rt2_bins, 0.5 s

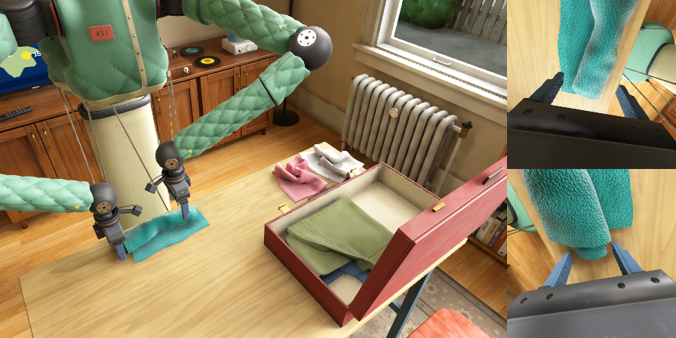R 468 -225 23, 0 0 -100, 100 0 0, 72. L 460 -6 76, 0 0 -100, -100 2 0, 94. Base. Camera 1314 -293 939, -64 44 -63, 56 83 1

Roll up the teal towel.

0 128 128 123 128 128 128 121 128 128 128 128 128 128 38 128 128 128
